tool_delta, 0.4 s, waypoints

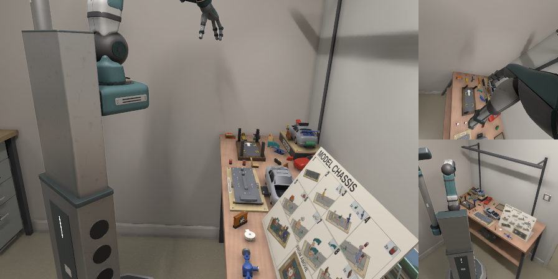R 2 -31 1326, 0 100 0, 65 0 76, 96, tips 15 -12 123, 21 106 124, 4 106 125. Base. Camera 539, 1 32 95, 100 -3 0

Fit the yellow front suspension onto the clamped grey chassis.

R499501500500500500500 B511500514
